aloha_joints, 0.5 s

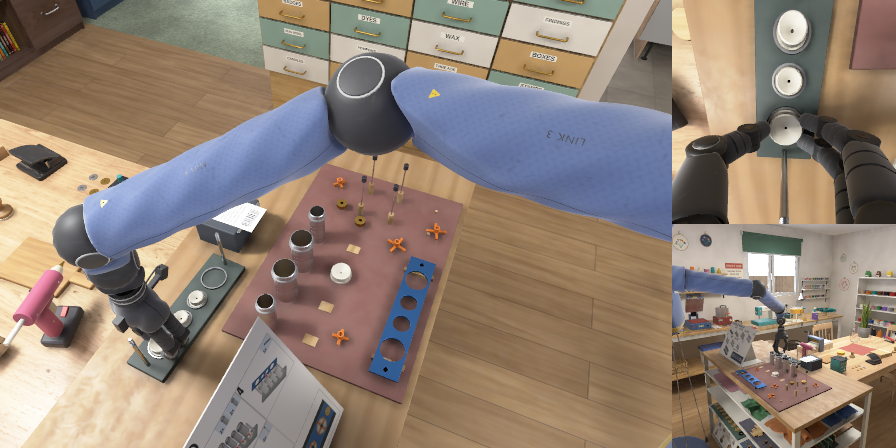R joints 84 -3 -117 55 -64 10 -44, 888 131 42, 0 1 -100, -96 -27 -1, 35, tips 0 -29 177, 15 29 178, -15 29 178. Torso joints 916. Base. Camera 366 212 909, 41 -49 -77, -75 -66 2
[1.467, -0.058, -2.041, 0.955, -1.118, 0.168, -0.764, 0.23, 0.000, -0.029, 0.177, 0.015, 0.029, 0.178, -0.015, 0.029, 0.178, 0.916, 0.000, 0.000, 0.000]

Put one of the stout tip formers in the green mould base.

[1.467, -0.058, -2.041, 0.955, -1.118, 0.166, -0.763, 0.35, 0.000, -0.039, 0.177, 0.015, 0.041, 0.178, -0.015, 0.041, 0.178, 0.916, 0.000, 0.000, 0.000]
